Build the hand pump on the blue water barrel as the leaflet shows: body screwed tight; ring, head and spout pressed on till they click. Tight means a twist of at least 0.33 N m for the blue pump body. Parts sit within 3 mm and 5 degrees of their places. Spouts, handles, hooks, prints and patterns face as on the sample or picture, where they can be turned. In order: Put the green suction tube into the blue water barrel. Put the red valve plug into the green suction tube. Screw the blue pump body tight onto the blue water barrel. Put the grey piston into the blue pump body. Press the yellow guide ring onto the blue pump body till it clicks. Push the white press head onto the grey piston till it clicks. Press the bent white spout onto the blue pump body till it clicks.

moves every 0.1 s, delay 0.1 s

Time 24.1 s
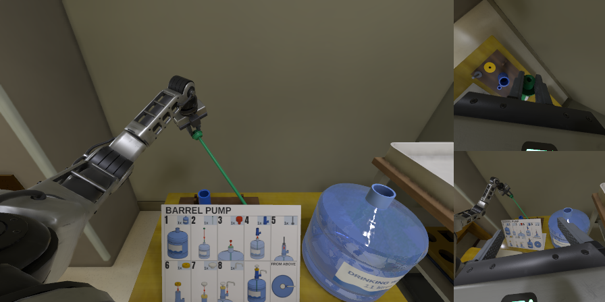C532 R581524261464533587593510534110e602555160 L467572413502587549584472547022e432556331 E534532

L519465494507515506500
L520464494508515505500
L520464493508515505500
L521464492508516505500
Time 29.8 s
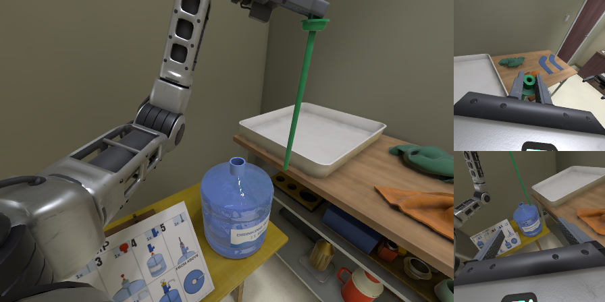C532 R581525261464533587593511534110e603556162 L540486357596530500500499400022e465535340 E534532

B531500500
B515500500
B503500501
B498500504
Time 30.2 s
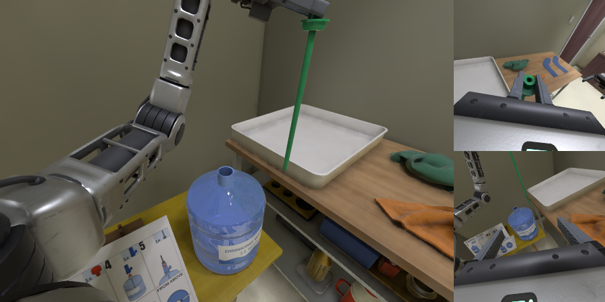C532 R581525261464533587593511535110e602556159 L540486357596530499500499400022e463535337 E534532

B498500507
L500501501 B499500510
R500500501 B500500512
B501500514
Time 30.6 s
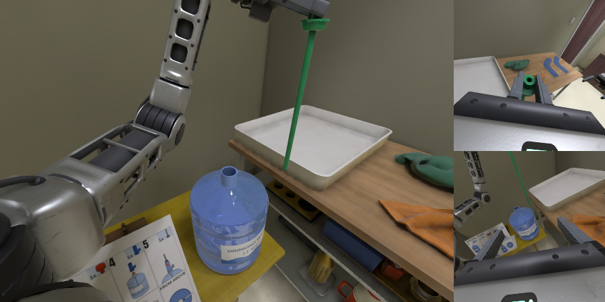C532 R581525261464533587593510534110e602556160 L540486357596529500500499400022e462535338 E534532

B501500516
B500500516
B500500515
B500500514
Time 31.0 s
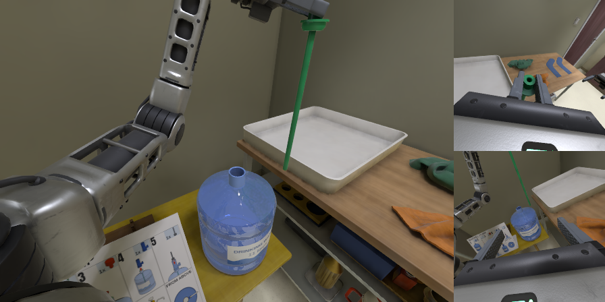C532 R581525261464533587593510534110e602556160 L540486357596529500500499400022e462535338 E534532

B500500513
B500500511
B500500508
B500500505
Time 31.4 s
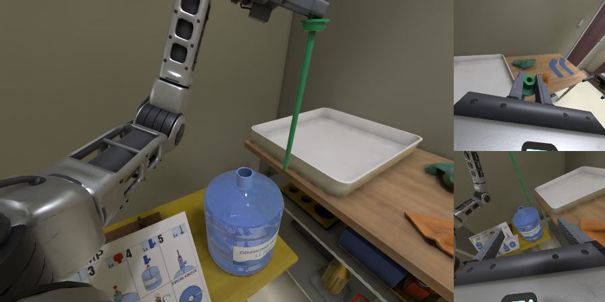C532 R581525261464533587593510534110e602556160 L540486357596529500500499400022e463535338 E534532

hold
hold
hold
B500500502
B500500503
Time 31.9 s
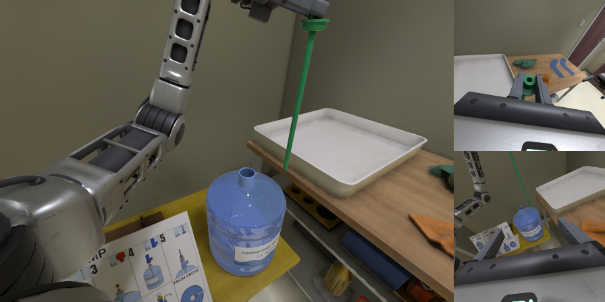C532 R581525261464533587593510534110e602556160 L540486357596529500500499400022e463535338 E534532

B500500503
B500500503
B500500504
B500500505
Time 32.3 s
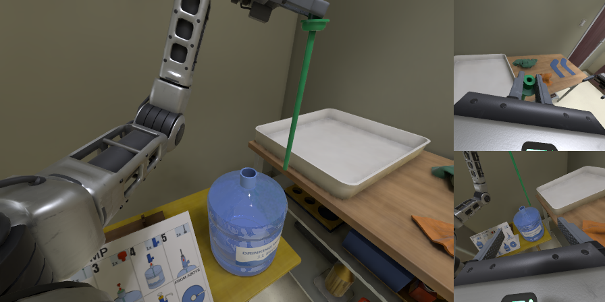C532 R581525261464533587593510534110e602556160 L540486357596529500500499400022e463535338 E534532

B500500506
B500500506
B500500506
B500500506
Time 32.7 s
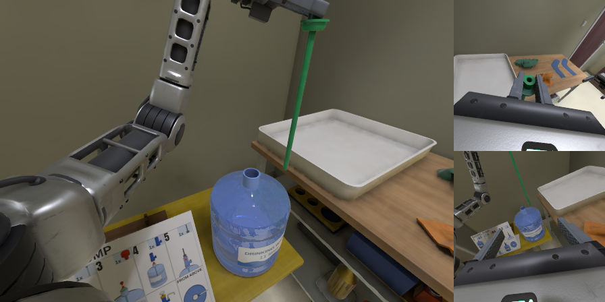C532 R581525261464533587593510534110e602556160 L540486357596529500500499400022e463535338 E534532

B500500507
B500500508
B500500508
B500500508
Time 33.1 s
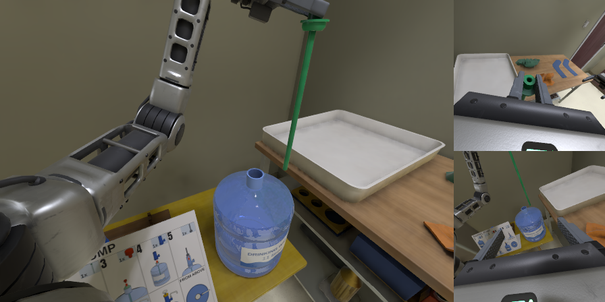C532 R581525261464533587593510534110e602556160 L540486357596529500500499400022e463535338 E534532

B500500508
B500500508
B500500509
B500500509
